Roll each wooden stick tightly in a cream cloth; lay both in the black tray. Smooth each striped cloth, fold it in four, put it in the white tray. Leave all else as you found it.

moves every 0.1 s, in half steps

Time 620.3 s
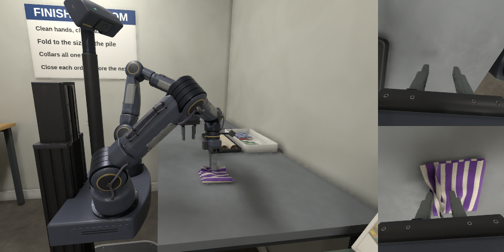C513 R528594457502599484514484402038e498510399 L501577510500600500408500461046e430489528

R496498512518500502500
R498498511515500501500
R498498507509500501500
R498498501
hold
hold
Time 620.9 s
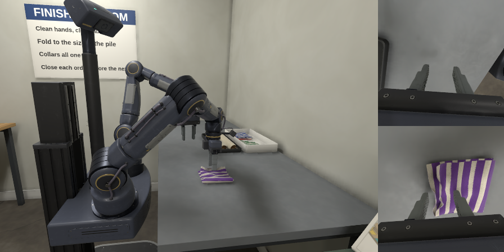C513 R528594459501600493514493401048e498510395 L501577510500600500408500461046e430489528

R498492494504500501497
R499486490506500500500
R498482488509500501500
R499484485509500501485
R500490481507500502500
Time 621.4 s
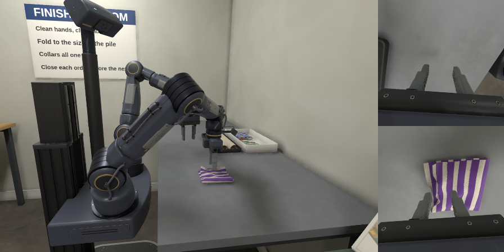C513 R528591456500600499514499401031e495508390 L501577510500600500408500461046e430489528

R499496477504500501488e495502472
R498500475504500501500
R497504473504500501493
R498504475
R497506480502500499500
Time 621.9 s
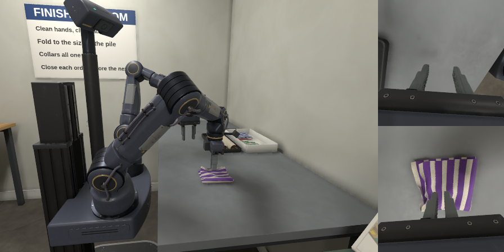C513 R528591450500600502514502401011e493508383 L501577510500600500408500461046e430489528

R498514488504500501500
R498518494
R497518499
R497518499502500499500
R500514500
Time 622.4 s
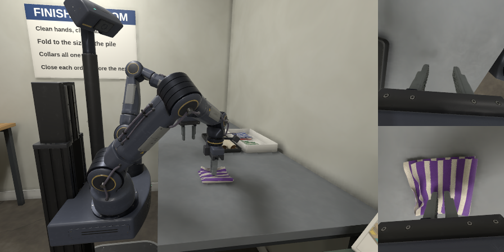C513 R527596448500600505514505401011e493509381 L501577510500600500408500461046e430489528

R499510498
R499508498
R497506499
R498504501
R498502501
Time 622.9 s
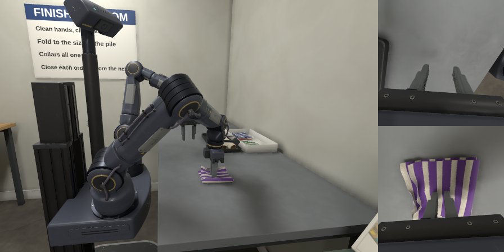C513 R528598448500600505514505401011e494509381 L501577510500600500408500461046e430489528

hold
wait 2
R499502503501500502506
R498502505501500502513
R496502508
R496502508500500500513
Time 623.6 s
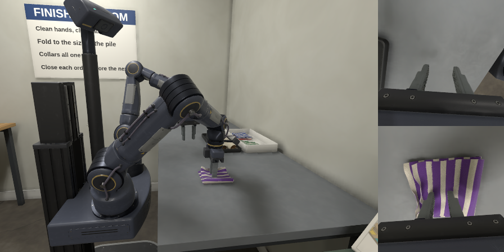C513 R527598449499600505514505401025e495510382 L501577510500600500408500461046e430489528

R496502508
R496502508499500498507
R497502510
R496502508498498501507
R499502509
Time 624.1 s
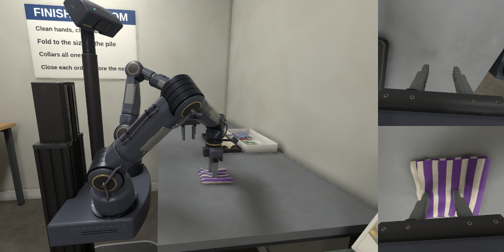C513 R527598451500600504514504401045e495510384 L501577510500600500408500461046e430489528

R498502507500500500507
R496502508
R496502508498500501507
R496502508
R496502508500500500508
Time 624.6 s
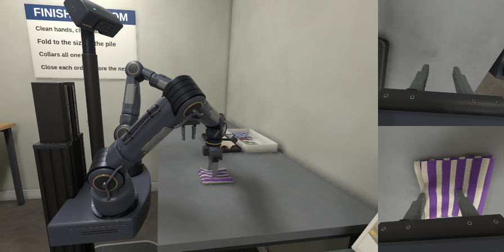C513 R527598454499600502514503401066e496510386 L501577510500600500408500461046e430489528

R497502510
R498502507500500500506
R498502507
R498502507
hold
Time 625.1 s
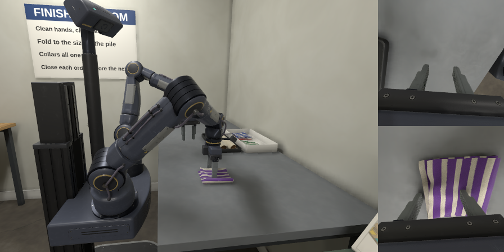C513 R527598456499600502514502401073e497510388 L501577510500600500408500461046e430489528

hold
hold
R498494501
R498486501500500500496
R497482499
R500480494499500498479
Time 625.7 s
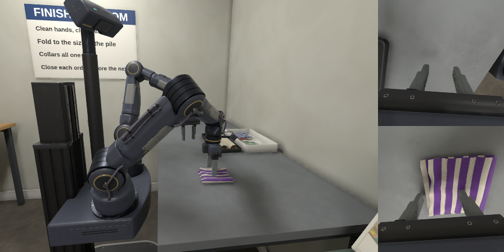C513 R526595456499600501514502401062e496510388 L501577510500600500408500461046e430489528

R507484483
R516488471498500501484
R518494466498500501500e500504481
R519498470e502506482
R514508480e506508492
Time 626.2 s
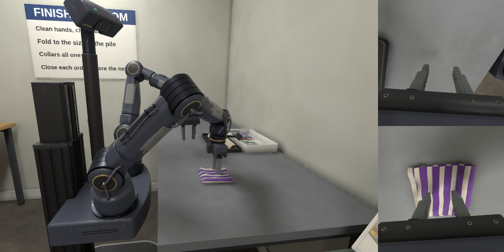C513 R531594448500600500514501401039e495509384 L501577510500600500408500461046e430489528

R508518491e508510499
R501518497e510508503
R499512498e507506502
R499508498499500498500
R500508500
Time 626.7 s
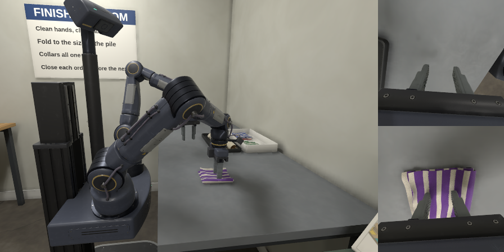C513 R532598448500600500514500401039e496511384 L501577510500600500408500461046e430489528

R498504501500500500497
R498504501500500500508
hold
hold
hold
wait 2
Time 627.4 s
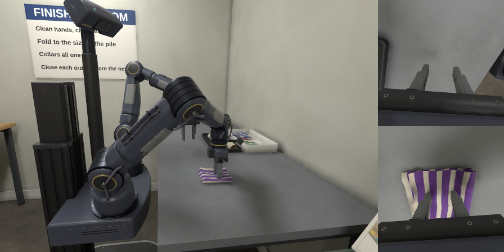C513 R532598448500600500514500401037e497511384 L501577510500600500408500461046e430489528

B496500500
B485500500
R495502498 B470500501
B457500501
B448500501
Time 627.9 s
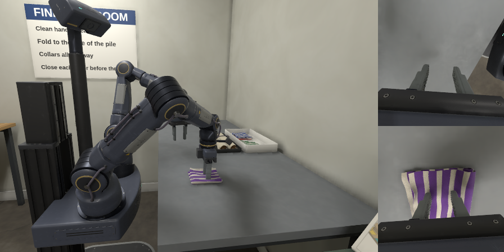C513 R517598446500600500515500401037e485511382 L486577509500600500408500461046e418489526

B445500501
B448500501
B456500501
B466500500
B482500500
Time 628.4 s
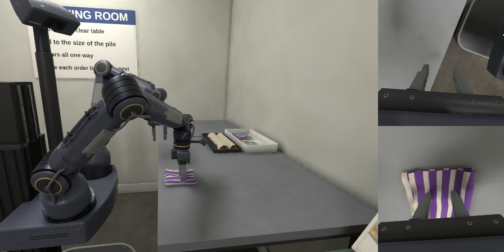C513 R494598443501600500515500401037e460511379 L462577505501600500408500461046e393489522

hold
hold
hold
hold
L497498499
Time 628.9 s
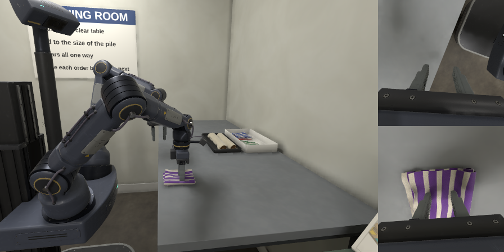C513 R494598443500600500515500401037e459511379 L463577505500600500408500461046e391489522

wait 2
R491498499
R484498497
R478500497
R475500496
R471500495
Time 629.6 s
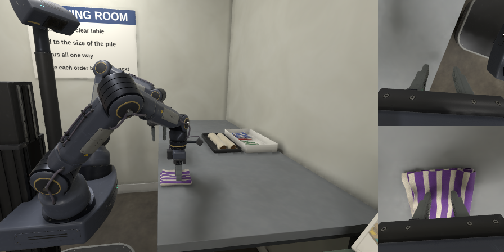C513 R490598442500600500515500401037e457509378 L463577505500600500408500461046e391489522

R469500496
R469500496
R471500495
R473500494
R475500496
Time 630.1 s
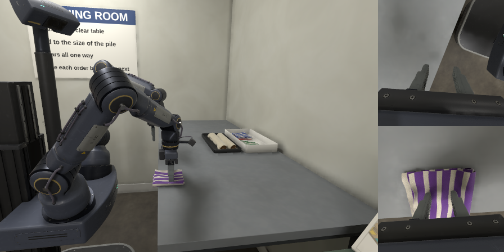C513 R482598441500600500515500401037e453506377 L463577505500600500408500461046e391489522

R478500497
R482500498
hold
hold
hold
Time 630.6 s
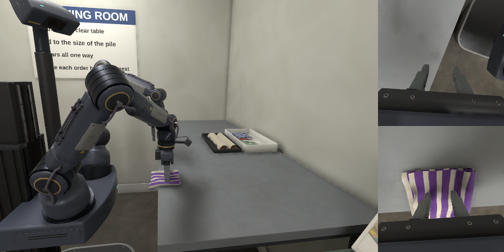C513 R479598441500600500515500401037e451505376 L463577505500600500408500461046e391489522

hold
R498490501 L496500495501502497500
R498478501500502500500 L494500489501504496500
R500468500 L490500482500506494500
R501466497 L491502480502508493504
R505466490500498500500 L489504474503508490500
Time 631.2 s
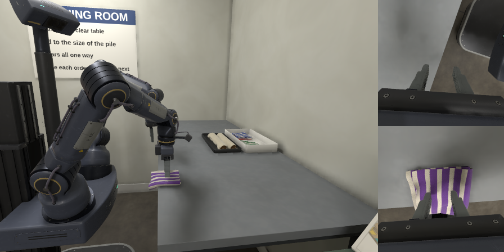C513 R479592441500600500514500401037e449503375 L461577502504600501407504465046e389489522

R509468478500494500500e489498480 L489504468502508487508
R514468455500488500500 L488506458502508482500
R524468433500482500500 L486508448506510479503
R529468416500478500500 L486510439506510475500
R534468406500474500500 L486512435506508473503
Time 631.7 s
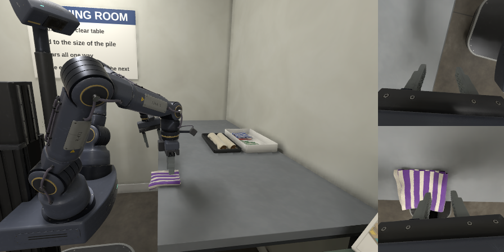C513 R485584427500600500527500404037e441501366 L458580490522597504406522473057e383489522

R532470402500472500500 L488512432505508471500
R533474404498472501500 L490512434505508471503
R529480412498474501500 L493512435506508475500
R527484417500474500500e478504474 L496514432508506474503
R524486420500472500500 L497516429507506472500
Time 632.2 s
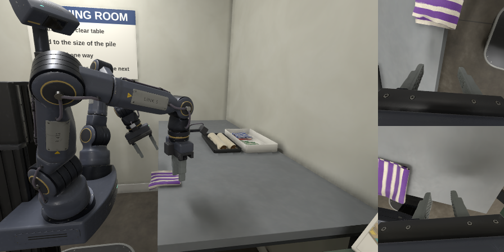C513 R493577402499600501550501414037e431500358 L456583472547588507414547482066e390488519

R526486421497470499503 L498516427507506472500
R524488426497472499500 L499516429506504473500
R522490429500472500500 L501520428506504473504
R517492437500476500500 L503520434504504475500
R514494449500480500500 L503520442504502480500
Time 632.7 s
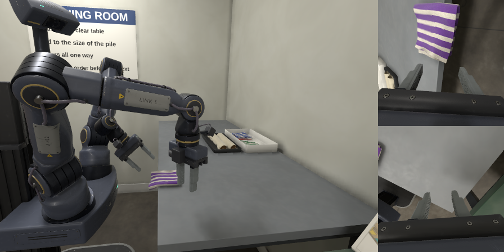C513 R500575382499600501571501430040e429501353 L457589452568573510428568490070e409488498

R512494462497484499500 L506524456502500482500
R511496469497488499500 L509528463501500485500
R506496475500492500500 L511528471501500489500
R505496477500492500500 L512528475501500491500
R502496482500494500500 L510524480501500491500
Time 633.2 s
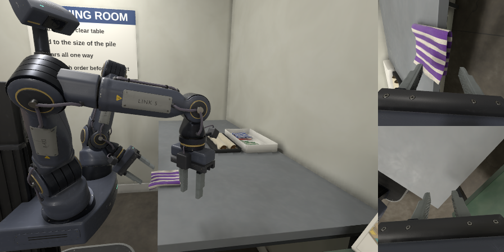C513 R503574373500600500579500438040e429502351 L460596442576564511437577491070e419493478

R502498489500496500500 L507520485
R501496496 L502510493499500498500
L499502498
hold
hold
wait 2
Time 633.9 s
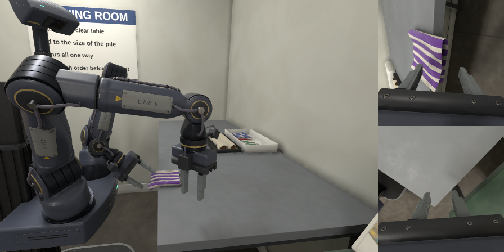C513 R503574371499600500580501439040e429503351 L461599439578562511439579491070e421496472

R497498503
R498498505
hold
hold
hold
L504504501500500500506
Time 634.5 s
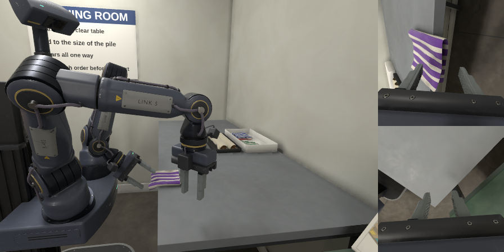C513 R503574372499600500580501439040e429503351 L461599439578562511439579491070e421496472

L511508501500500500511
L518510502
L522508503499500498513
L525506504
L527502504
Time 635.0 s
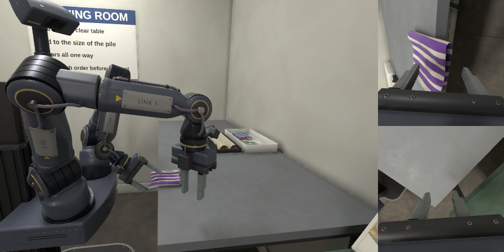C513 R503574372499600500580501439040e429503351 L467602439578561511439579491083e424498472

L532500506
L534498505
L523496505
L510494503500500500478
L494490500
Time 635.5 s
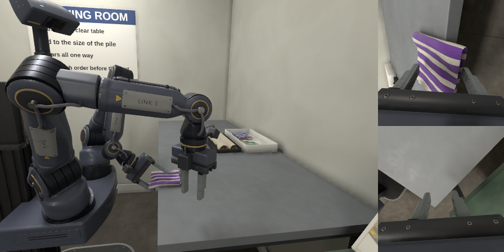C513 R503574372499600500580501439040e429503351 L473601440578562512439579491082e426498474

L485484499500500500460
L483482499500500500466
L487486500500500500464
L489492499
L492494501500500500483
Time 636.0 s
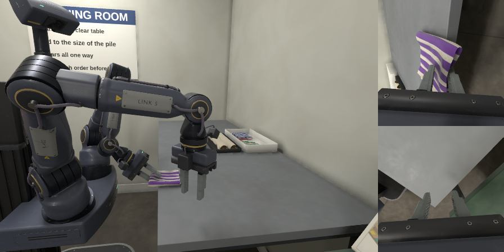C513 R503574372499600500580501439040e429503351 L470598440578562511439579491017e423496476

L494494500
L494496500
hold
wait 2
L499498503500500500495
hold
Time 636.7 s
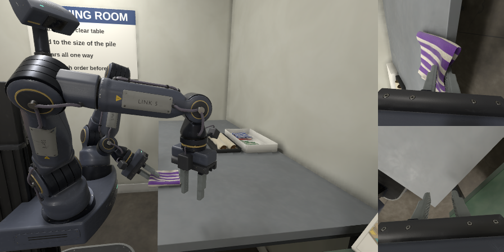C513 R503574372499600500580501439040e429503351 L469597440578562511439579492015e423496476

hold
hold
L498500501499500498497
hold
L498498501500500500497
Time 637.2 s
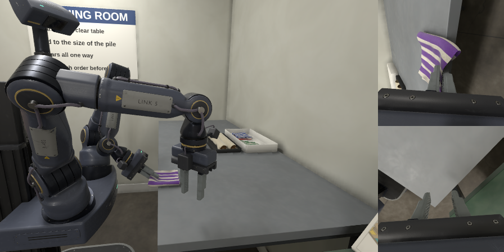C513 R503574372499600500580501439040e429503351 L469597440578561511439579491004e423496476

hold
hold
L498500501500500500505
hold
hold
L497500503
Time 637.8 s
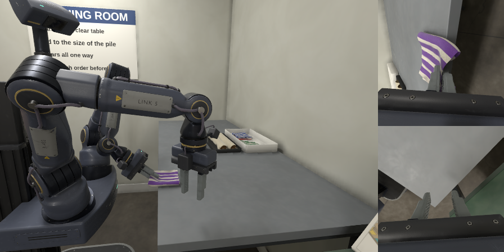C513 R503574372499600500580501439040e429503351 L469597439578561512439579492004e423496476

hold
hold
L500492500
L500484500
L501478502
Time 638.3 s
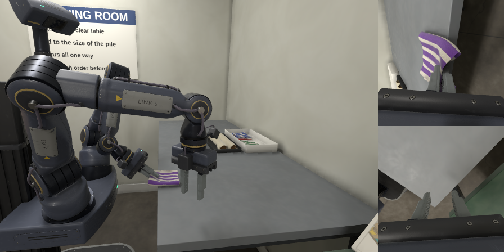C513 R503574372499600500580501439040e429503351 L469596440578561511439579492004e422495477

L501472504
L503466503498500501500
L506460504499500503500
L511450509500500506500
L517442513499500509500
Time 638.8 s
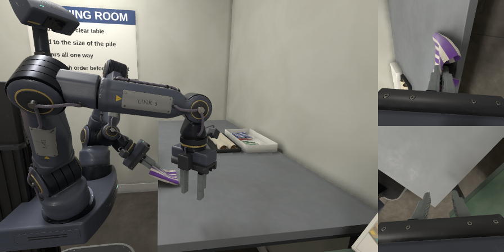C513 R503574372499600500580501439040e429503351 L471586441576564511437577491004e417491486

L522440520497500510500
L525442523498500511500
L526446527499500511500
L527454531499500509500
L531456542497500510500
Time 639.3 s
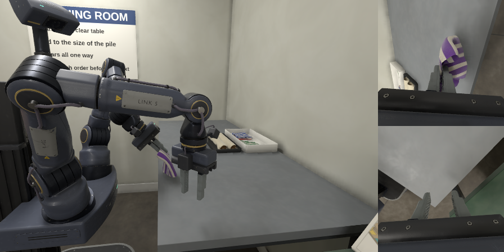C513 R503574372499600500580501439040e429503351 L478571447570571510430570490004e410489502

L533458552498500511500
L534460556499500511500
L531464555499500511500
L526472544499500509500
L519480536
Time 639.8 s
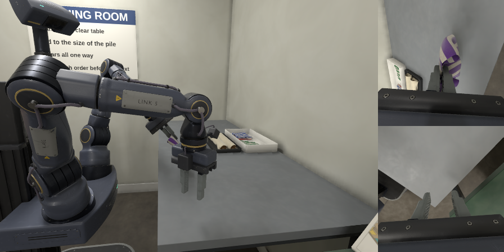C513 R503574372499600500580501439040e429503351 L488562460562578509423562489004e404489512

L509490520501498502500
hold
L498498501500500500500
hold
hold
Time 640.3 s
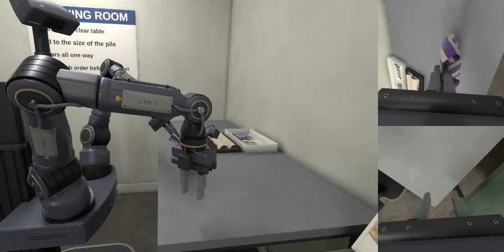C513 R503574372499600500580501439040e429503351 L489560463561579509422562489004e404489513

hold
hold
hold
hold
hold
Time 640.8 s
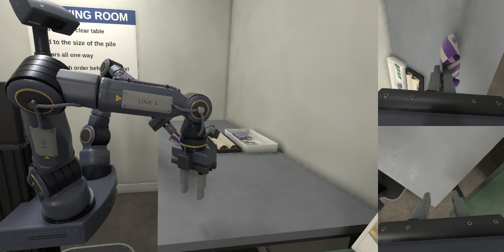C513 R503574372499600500580501439040e429503351 L489560463561579509422562489004e404489513

hold
hold
hold
hold
hold
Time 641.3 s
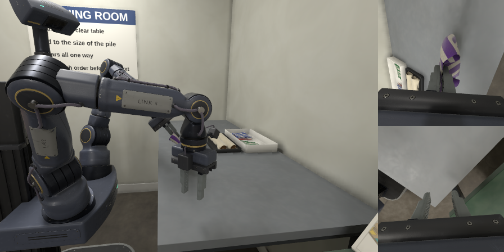C513 R503574372499600500580501439040e429503351 L489560463561579509422562489004e404489513

B506500500
B519500499
B535500499
L505502502499500503500 B548500498
B554500498
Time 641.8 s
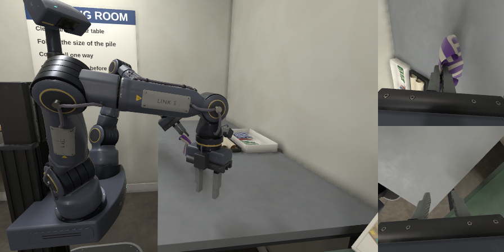C513 R516574373500600500579500439040e442503353 L502560464561579509422562489004e417489515

B554500498
B549500498
B541500499
B528500499
R494496500 B514500499
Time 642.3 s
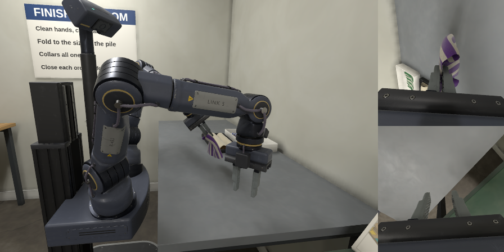C513 R540574376499600500579501439040e465503356 L527561467561579508422561489004e441489518

hold
hold
hold
hold
hold
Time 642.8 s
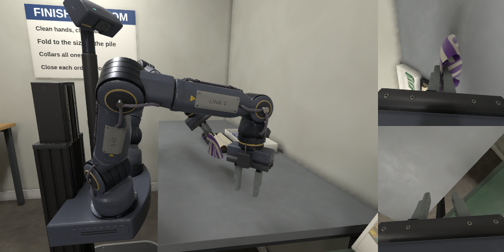C513 R541574376499600500579501439040e466503356 L527560467561579508422561490004e442489518

hold
hold
hold
hold
hold
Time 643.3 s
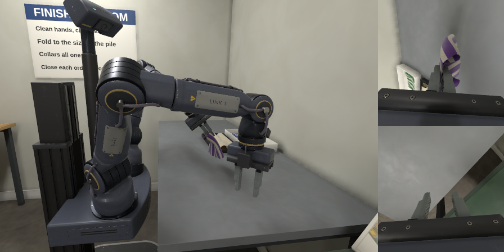C513 R541574376499600500579501439040e466503356 L527560467561579508422561490004e443489518

hold
hold
hold
hold
hold
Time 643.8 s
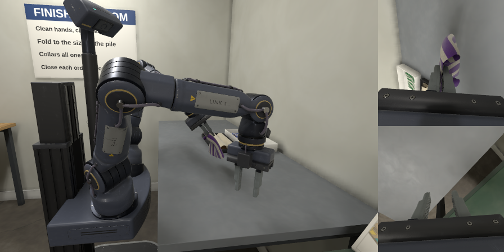C513 R541574376499600500579501439040e466503356 L527560467561579508422561490004e442489518

hold
hold
hold
hold
hold
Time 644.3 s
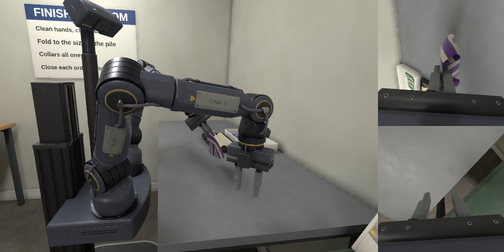C513 R541574376499600500579501439040e466503356 L527560467561579508422561490004e442489518

hold
hold
hold
hold
hold
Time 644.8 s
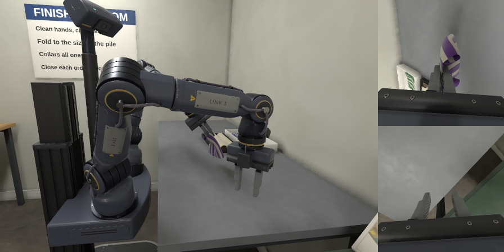C513 R541574376499600500579501439040e466503356 L527560467561579508422561490004e442489518

hold
hold
hold
hold
L508498510
L515496520
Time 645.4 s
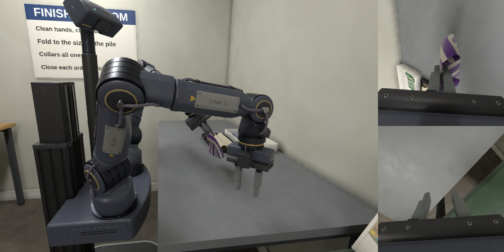C513 R540574376499600500579501439040e466503356 L528560468561579508422561490004e443489518

L522494526
L527490529
L530490532
L533492535
L537490540
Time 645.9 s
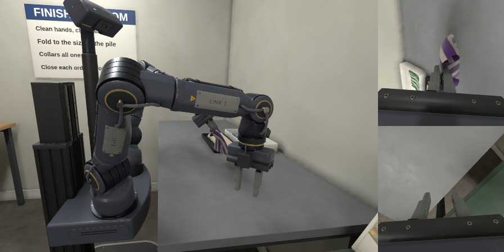C513 R541574376499600500579501439040e466503356 L536558475561579508422561490004e444490520

L540490543
L540490543499498498500
L540490543
L541492545
L541492545
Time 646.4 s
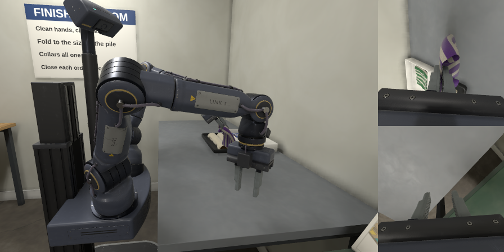C513 R541574376500600500579501439040e466503356 L548556487561579508422562489004e447491522

L541494545
L538494544
L536496545
L536496543
L534498543
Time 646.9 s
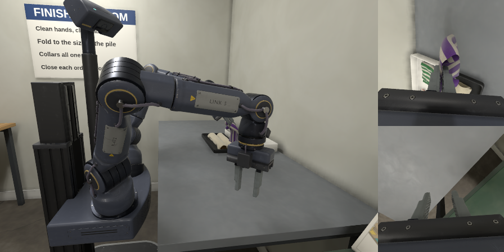C513 R541574376500600500579501439040e466503356 L558555498561579508422562489004e452494524

L534498543501500497500
L533498546
L533498548501500496500
L534498550
L532498550501500496500
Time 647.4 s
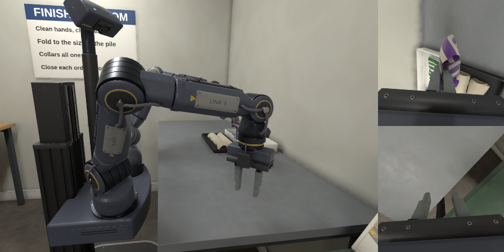C513 R541574376500600500579501439040e466503356 L569555512563577509423563489004e457497527

L533498552501500496500
L534498550501500496500
L533498548501500496500
L533498546500500494500
L533498546500498494500
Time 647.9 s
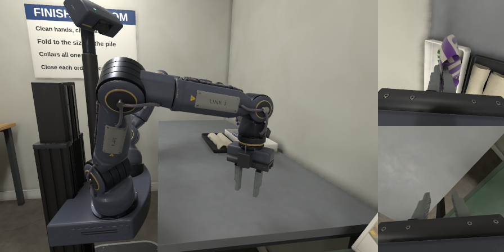C513 R541574376500600500579501439040e466503356 L579555525566575509426567489004e463501531

L534498543502498495500
L535500541502500495500
L536500538501500496500
L538500536501502496500
L539502533501502496500
